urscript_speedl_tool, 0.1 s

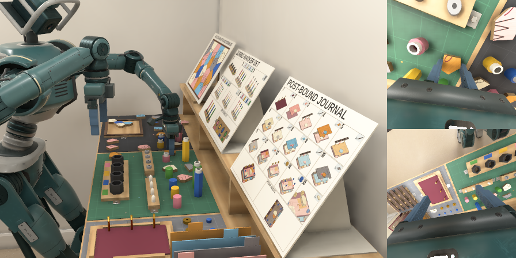R -254 362 1122, 1 100 0, -1 0 100, 110. L -83 634 1630, 0 100 0, -25 0 97, 42. Base. Camera 652, 1 31 95, 100 -2 0

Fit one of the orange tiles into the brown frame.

speedl(in_tool([0.000, 0.000, 0.000, 0.00, 0.00, 0.00]), a=5) # right
rq_move(0) # right
speedl(in_tool([0.000, 0.000, -0.020, -0.03, -0.01, 0.00]), a=5) # left
rq_move(175) # left
set_base([0.000, 0.000, 0.00])
